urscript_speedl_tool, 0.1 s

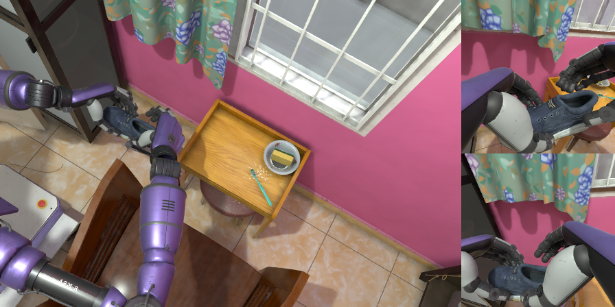R -168 1529 686, -57 74 36, 53 0 85, 95, tips 26 22 218, 37 143 219, 7 143 219, -22 143 213, -48 146 191. L -249 1590 737, 56 75 -36, -54 0 -84, 78, tips 27 -30 217, 37 -132 219, 7 -137 219, -22 -143 213, -48 -139 191. Camera 2303, 10 93 36, 99 -11 0

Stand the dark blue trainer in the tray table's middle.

speedl(in_tool([-0.008, -0.004, 0.071, 0.00, 0.00, 0.00]), a=5) # right
rq_move(142) # right
set_thumb([0.001, 0.034, 0.001]) # right
set_index([0.000, -0.051, 0.001]) # right
set_middle([0.000, -0.050, 0.001]) # right
set_ring([0.000, -0.051, 0.000]) # right
set_little([0.001, -0.051, 0.002]) # right
speedl(in_tool([0.000, 0.000, 0.000, 0.00, 0.00, 0.00]), a=5) # left
rq_move(159) # left
set_thumb([0.000, 0.000, 0.000]) # left
set_index([0.000, 0.000, 0.000]) # left
set_middle([0.000, 0.000, 0.000]) # left
set_ring([0.000, 0.000, 0.000]) # left
set_little([0.000, 0.000, 0.000]) # left
